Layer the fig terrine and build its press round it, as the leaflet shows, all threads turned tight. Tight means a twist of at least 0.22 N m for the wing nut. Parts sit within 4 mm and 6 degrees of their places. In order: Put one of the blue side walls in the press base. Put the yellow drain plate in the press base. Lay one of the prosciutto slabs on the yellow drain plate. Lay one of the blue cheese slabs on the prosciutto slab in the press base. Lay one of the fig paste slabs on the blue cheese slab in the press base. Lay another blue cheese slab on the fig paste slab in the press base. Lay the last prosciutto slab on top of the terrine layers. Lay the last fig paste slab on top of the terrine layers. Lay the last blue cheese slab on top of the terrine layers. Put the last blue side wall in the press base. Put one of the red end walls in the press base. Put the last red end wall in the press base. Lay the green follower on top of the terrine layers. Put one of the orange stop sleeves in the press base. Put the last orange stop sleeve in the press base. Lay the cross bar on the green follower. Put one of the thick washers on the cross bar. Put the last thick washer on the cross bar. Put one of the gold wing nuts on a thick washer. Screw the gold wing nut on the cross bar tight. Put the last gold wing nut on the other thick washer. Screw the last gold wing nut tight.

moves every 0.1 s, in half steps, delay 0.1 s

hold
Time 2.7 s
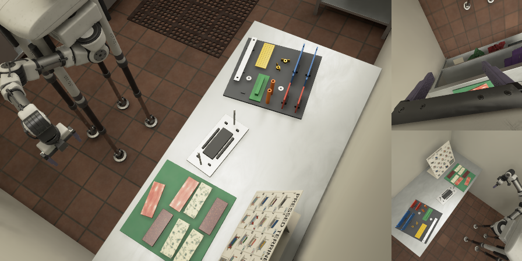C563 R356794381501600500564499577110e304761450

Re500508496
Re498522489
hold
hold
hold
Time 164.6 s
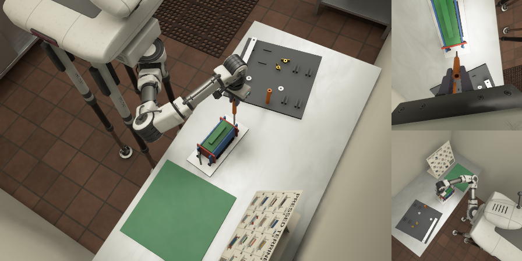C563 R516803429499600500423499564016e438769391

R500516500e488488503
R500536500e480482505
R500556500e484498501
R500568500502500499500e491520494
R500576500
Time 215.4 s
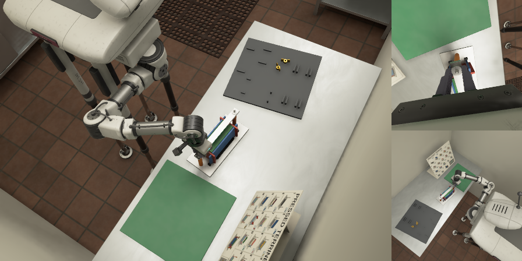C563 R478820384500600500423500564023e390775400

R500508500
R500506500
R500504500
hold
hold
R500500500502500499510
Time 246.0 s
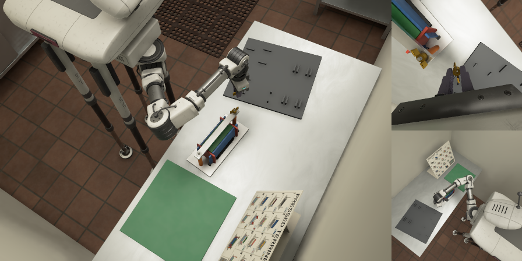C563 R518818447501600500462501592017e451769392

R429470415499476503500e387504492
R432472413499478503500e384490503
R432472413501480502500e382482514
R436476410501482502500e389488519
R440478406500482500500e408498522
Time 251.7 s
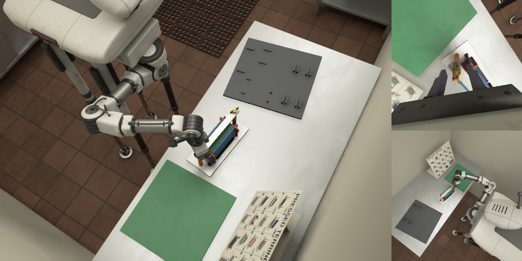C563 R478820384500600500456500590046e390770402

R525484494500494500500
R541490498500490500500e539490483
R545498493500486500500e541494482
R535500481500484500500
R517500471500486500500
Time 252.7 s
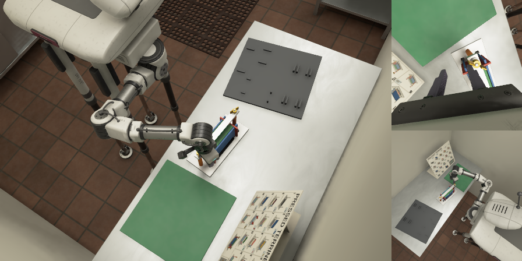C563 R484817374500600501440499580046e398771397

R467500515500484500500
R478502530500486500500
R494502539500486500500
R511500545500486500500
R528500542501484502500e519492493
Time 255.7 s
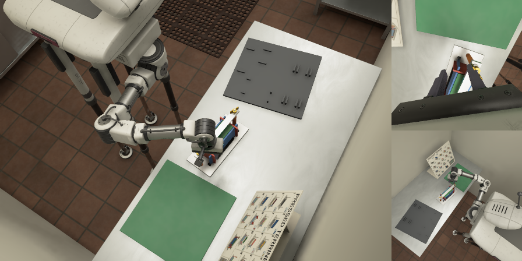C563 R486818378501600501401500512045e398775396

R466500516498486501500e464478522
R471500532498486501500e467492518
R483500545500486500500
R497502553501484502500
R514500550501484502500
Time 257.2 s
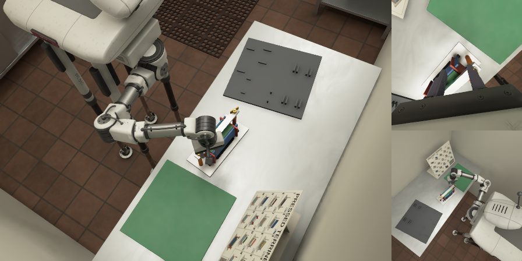C563 R487818381500600501404500473045e400775395

R461502517498486501500e463502516
R469502533499486503500e469498514
R480500540500486500500e477498512
R491500531
R496500512500496500500
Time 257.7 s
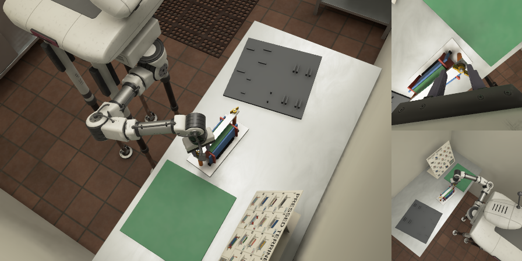C563 R479818387501600500408501460046e391776399

R495502491
R490506480
R491512482
R494516487
R499512494
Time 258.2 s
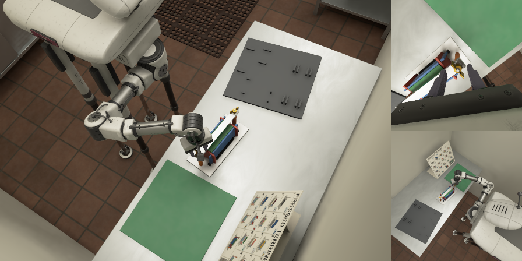C563 R478820385501600500409501459046e390778399

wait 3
R500500500500500500460
R500500500500500500460
R500500500500500500460
hold
R500500500500500500460
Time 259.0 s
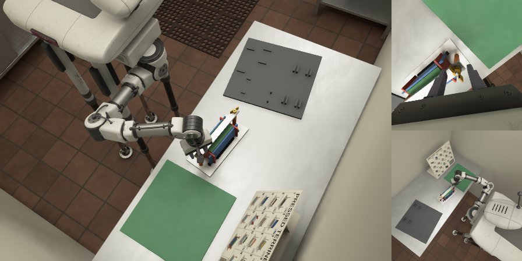C563 R477821384500600500409501459042e390779399

R500500500500500500472
hold
hold
R500500500500516500500
R500500500500542500500e499482506
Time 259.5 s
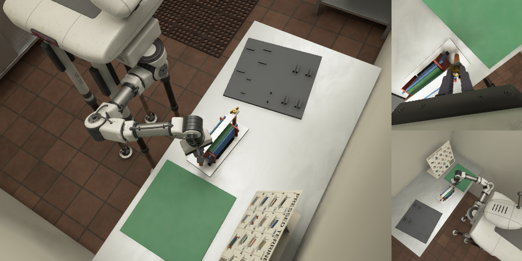C563 R478821384500600500409501459016e390779399

R500500500500560500500
R500500500500566500500
R500500500500568500500e497480507
R500500500500568500500
R500500500500560500500e500476507
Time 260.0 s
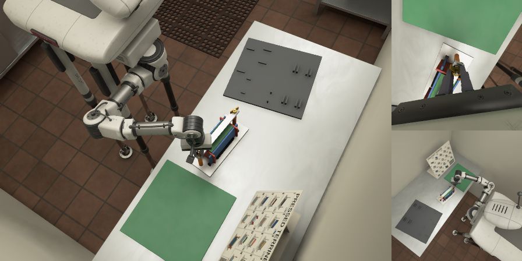C563 R478821384500600501400500507016e390775400

R500500500500484500500
hold
hold
hold
hold
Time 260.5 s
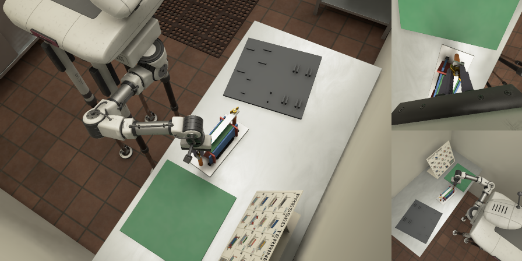C563 R478821384500600501401500512016e390774400

R500500500500498500516
hold
hold
hold
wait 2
R500476500
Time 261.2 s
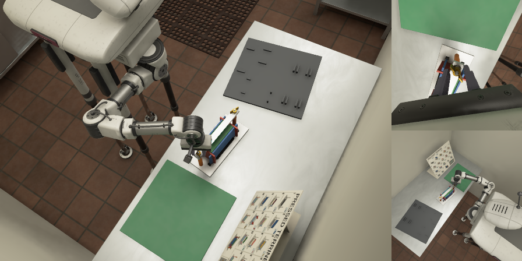C563 R478821384500600501401500511032e390775400

R498450504500500500538e502472508
R490434525e492462517
R477436547e480464524
R470442558e473468528
R470448558
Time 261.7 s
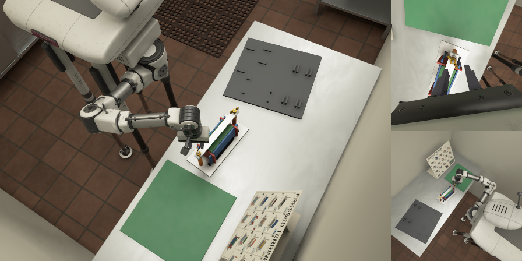C563 R475808390501600500401501511050e386767405

R473460552
R478470544
R485484533
R489496521
hold
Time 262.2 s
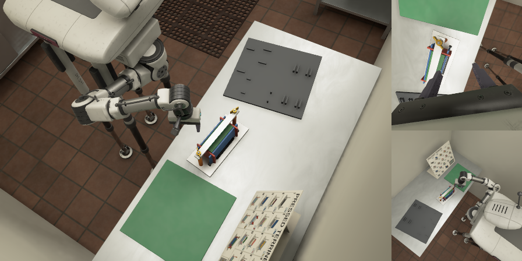C563 R469799401501600500401501511070e382764409

R499500503
R500500500
hold
hold
R500500500
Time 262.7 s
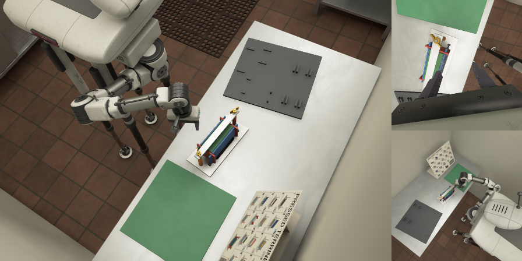C563 R468799402501600501401501511070e382764409

hold
hold
hold
hold
hold
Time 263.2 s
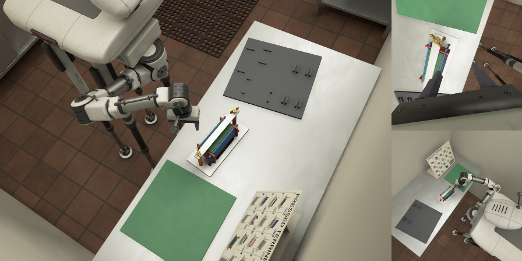C563 R468799402501600501401501511070e382764409

done
